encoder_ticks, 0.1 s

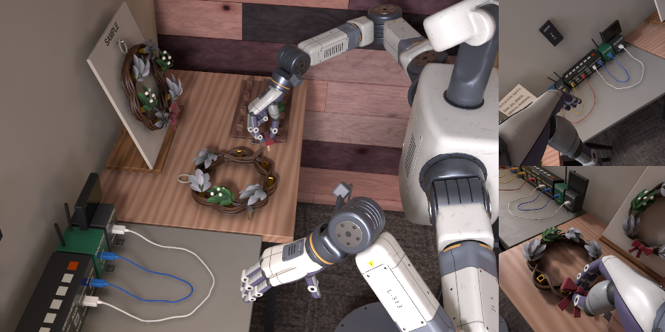R joints 60 76 -68 120 82 -52 31, 467 -251 101, -19 27 -94, 94 31 -10, 10, tips 15 34 124, 24 60 125, 6 60 125, -9 41 57, -21 41 52. L joints -14 76 52 131 83 -96 30, 381 402 283, 0 0 -100, -100 0 0, 96, tips 15 12 123, 21 -106 124, 4 -106 125, -13 -107 122, -28 -104 102. Torso joints 660. Base. Camera 371 1054 1141, 8 -75 -66, -99 -12 1
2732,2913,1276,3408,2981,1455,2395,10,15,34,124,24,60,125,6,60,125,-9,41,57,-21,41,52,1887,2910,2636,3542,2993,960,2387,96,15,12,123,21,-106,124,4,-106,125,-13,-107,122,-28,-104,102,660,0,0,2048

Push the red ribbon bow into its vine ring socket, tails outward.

2771,2799,1238,3548,2664,1254,2761,0,16,45,121,23,55,123,6,55,123,-10,42,56,-21,42,51,1887,2910,2636,3541,2994,960,2386,96,15,12,123,21,-106,124,4,-106,125,-13,-107,122,-28,-104,102,660,0,0,2048
